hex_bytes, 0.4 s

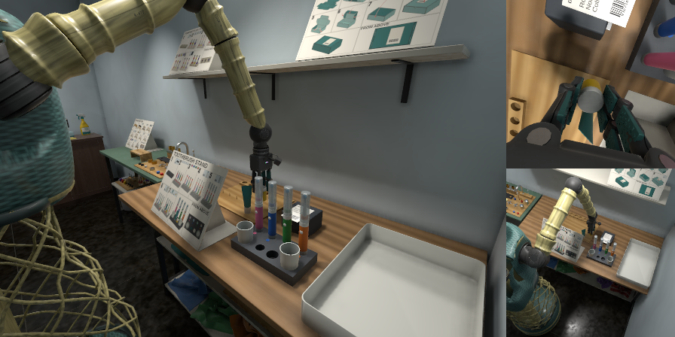R 26 392 898, 1 100 1, -70 1 -71, 35. Base. Camera 1335, -1 32 95, 100 2 0

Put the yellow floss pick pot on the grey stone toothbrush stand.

950BA559C800800800FEE800800800
